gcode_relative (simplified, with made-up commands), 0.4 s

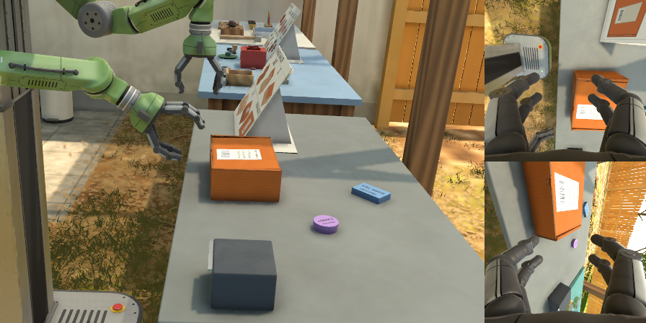R 374 -159 954, 84 3 -54, 54 2 84, 79, tips 19 -48 146, 18 48 147, -18 48 146, -18 -47 147. L 387 111 1012, 0 0 -100, 100 4 0, 80, tips 18 48 147, 18 -48 147, -18 -48 147, -18 48 146. Base. Camera 435 -1421 1384, 5 93 -36, 100 -3 6

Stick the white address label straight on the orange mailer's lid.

M2
